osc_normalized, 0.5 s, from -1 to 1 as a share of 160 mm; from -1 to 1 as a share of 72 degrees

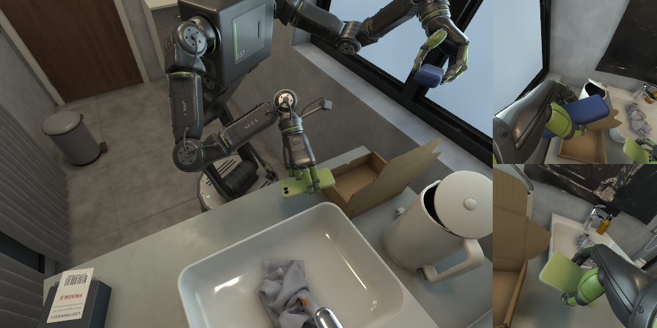R 504 -239 163, 35 -2 -93, 63 -73 26, 67, tips 14 3 124, 24 84 125, 7 85 125, -10 43 56, -22 42 51. L 628 69 392, 0 -75 -66, -100 -1 1, 50, tips 15 -12 125, 21 -77 126, 4 -77 125, -13 -78 121, -29 -77 109. Base. Camera 641 -669 742, -42 49 -77, 78 63 -2

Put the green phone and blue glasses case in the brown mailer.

[0.353, 0.669, -0.148, -0.013, 0.141, 0.174, -0.07, -0.004, -0.003, -0.001, -0.005, 0.004, 0.000, -0.002, 0.010, -0.002, 0.000, 0.000, 0.000, 0.000, 0.000, 0.000, 0.000, 0.003, 0.000, 0.000, 0.000, 0.000, 0.27, 0.000, 0.000, 0.000, 0.000, 0.000, 0.000, 0.000, 0.000, 0.000, 0.000, 0.000, 0.000, 0.000, 0.000, 0.000, 0.000, 0.000, 0.000]
